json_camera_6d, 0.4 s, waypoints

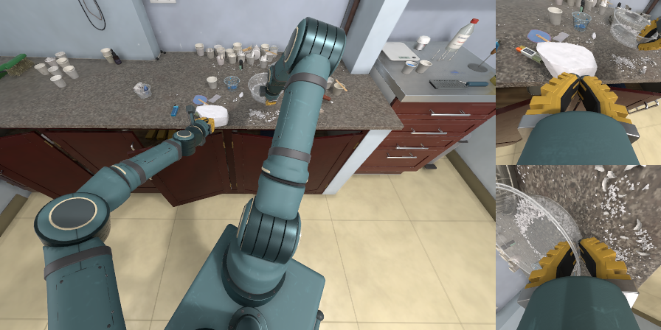R 100 -312 885, -7 10 99, 13 99 -9, 1. L -166 -178 769, 22 -55 81, 98 15 -16, 0. Camera 611, 0 -57 -82
{"right": {"position": [0.100, -0.312, 0.885], "rotation": [0.989, -0.125, 0.083, 0.132, 0.987, -0.092], "gripper": 0.001}, "left": {"position": [-0.166, -0.178, 0.769], "rotation": [0.038, -0.824, -0.566, 0.975, 0.154, -0.159], "gripper": 0.000}}

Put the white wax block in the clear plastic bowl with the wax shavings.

{"right": {"position": [0.043, -0.237, 0.827], "rotation": [0.989, -0.123, 0.083, 0.138, 0.967, -0.213], "gripper": 0.000}, "left": {"position": [-0.166, -0.178, 0.769], "rotation": [0.038, -0.823, -0.566, 0.975, 0.154, -0.159], "gripper": 0.000}}
